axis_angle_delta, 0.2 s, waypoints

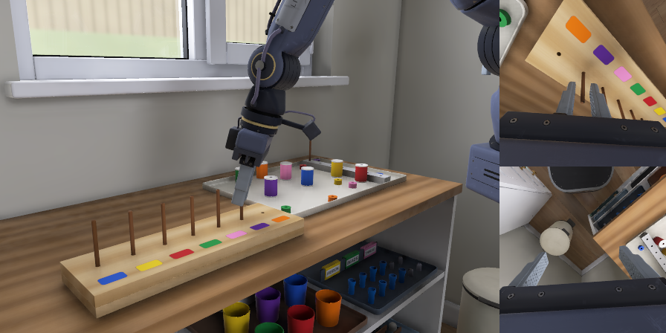R 377 -9 292, 0 0 -100, 0 100 0, 110. L 151 628 77, 6 25 -97, -97 24 0, 22. Base. Camera -527 665 289, 97 -8 -23, -8 -100 0

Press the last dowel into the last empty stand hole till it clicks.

right position: -0.1 -0.1 0.0; rotation: 0.77 -0.64 0.01 0.1
left position: 3.0 -0.2 7.0; rotation: 0.81 -0.50 0.31 0.1
base: 0.0 0.0 0.0
